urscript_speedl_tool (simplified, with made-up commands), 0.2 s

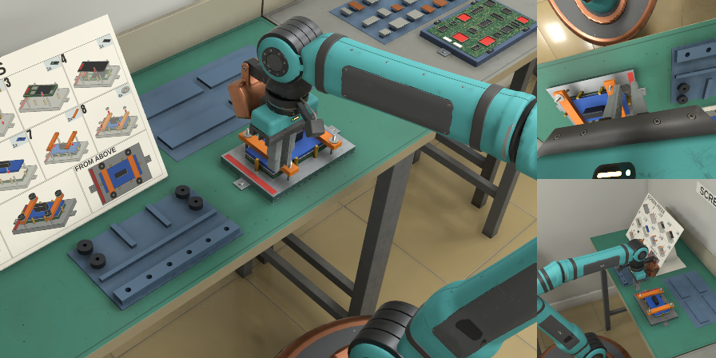R 77 903 1015, -1 100 -1, -72 -1 -69, 16. Camera 984, 4 68 73, 100 -6 0

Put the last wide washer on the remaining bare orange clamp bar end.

speedl(in_tool([0.003, -0.083, -0.014, 0.00, 0.00, 0.00]), a=5)
rq_move(227)
